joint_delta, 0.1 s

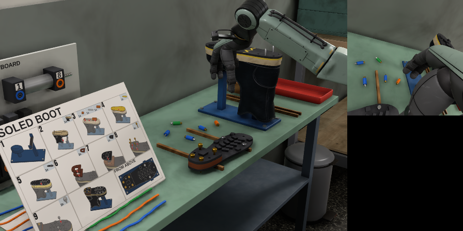R joints -57 23 94 -28 -89 41, 489 468 1017, 4 0 -100, 99 15 4, 101, tips 19 -4 148, 31 116 150, 8 116 150, -14 49 80. Torso joints 762. Base. Camera -833 780 1453, 92 -11 -38, -12 -99 0

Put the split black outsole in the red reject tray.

R527536501473444532500t500500500i500501500m500500500r500499499 B500500500
